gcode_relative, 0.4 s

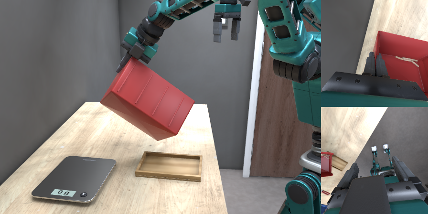R 403 76 354, 0 0 -100, 0 -100 0, 94. L 437 525 289, 57 26 -78, -49 -65 -58, 7. Camera -342 1033 482, 72 -61 -32, -65 -76 0

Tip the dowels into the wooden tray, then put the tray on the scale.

T2 G91 G1 X-39.4 Y20.4 Z-11.2 A17.1 B10.4 C-2.9 S0.0
